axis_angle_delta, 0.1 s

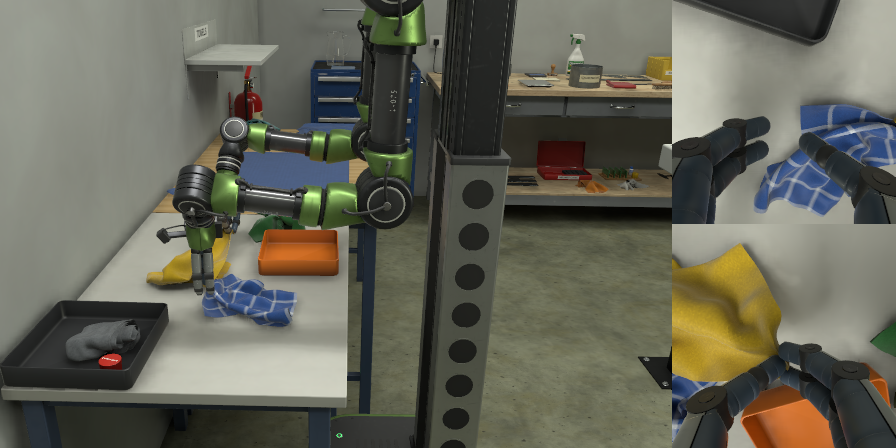R 441 -163 93, 0 0 -100, -23 -97 0, 0, tips 0 -7 145, 12 4 147, -12 2 147. L 435 167 101, 0 0 -100, 17 -98 0, 24, tips 0 21 145, 12 -20 146, -12 -20 146. Base. Camera 164 1305 686, 0 -93 -37, -100 -1 1

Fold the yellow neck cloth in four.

right position: 0.5 -2.8 0.8; rotation: -0.92 0.40 0.07 0.3; thumb: 0.0 2.0 -1.1; index: 0.0 -1.7 -1.0; middle: 0.0 -1.7 -0.9
left position: 0.0 0.0 0.0; gripper: 2.4; thumb: 0.0 0.0 0.0; index: 0.0 0.0 0.0; middle: 0.0 0.0 0.0
base: 0.0 0.0 0.0
